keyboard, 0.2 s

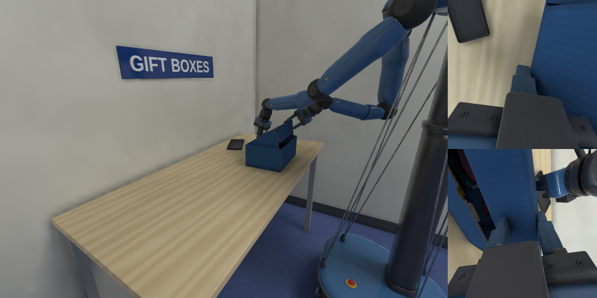R 369 259 1197, -67 61 42, -52 -79 33, 45. L 211 342 1294, -17 92 36, 79 34 -50, 0. Base. Camera 471, -1 31 95, 100 4 0

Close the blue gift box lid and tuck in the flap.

R> a2 f1 x1
